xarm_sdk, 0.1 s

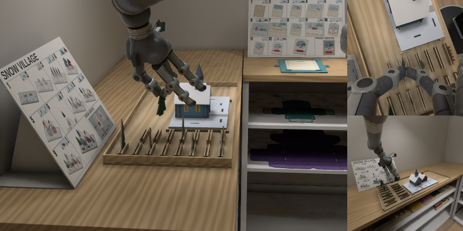R 662 134 144, -19 -37 -91, -90 43 1, 0, tips 0 -10 175, 30 106 172, 0 9 177, -30 104 173. Base. Camera 524 1552 531, 7 -95 -31, -100 -7 -2
arm.set_servo_cartesian([662.2, 134.2, 144.4, 179.1, -24.4, -115.0])
arm.set_gripper_position(0)
arm.move_thumb(0.0, -9.7, 174.6)
arm.move_index(30.3, 106.1, 171.5)
arm.move_middle(0.0, 9.3, 177.4)
arm.move_ring(-30.3, 103.9, 172.8)
base.move(0.0, 0.0, 0.0)

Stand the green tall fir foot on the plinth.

arm.set_servo_cartesian([652.3, 122.4, 153.2, 178.4, -24.7, -123.7])
arm.move_thumb(0.0, 15.8, 159.7)
arm.move_index(30.3, 108.7, 169.7)
arm.move_middle(0.0, -32.7, 149.6)
arm.move_ring(-30.3, 108.8, 169.4)
